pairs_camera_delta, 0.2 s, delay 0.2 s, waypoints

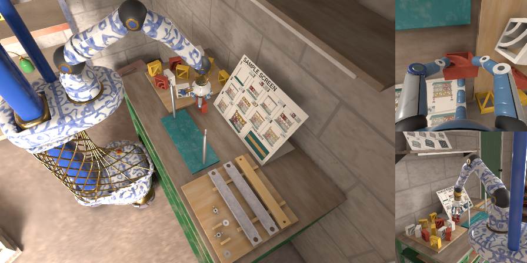R 15 -156 1247, -1 46 89, 9 -88 46, 45, tips 0 -33 147, 29 15 148, -23 13 148. Base. Camera 992, 0 -58 -81

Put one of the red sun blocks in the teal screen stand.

position x=+0 y=-20 z=-29 rotation rx=-0.1 ry=-0.3 rz=-0.4 grip=-15 thumb thumb_x=+0 thumb_y=+3 thumb_z=-1 index index_x=-8 index_y=+2 index_z=-1 middle middle_x=+16 middle_y=-9 middle_z=-7 | base forward=+0 left=+0 turn_left=+0.0
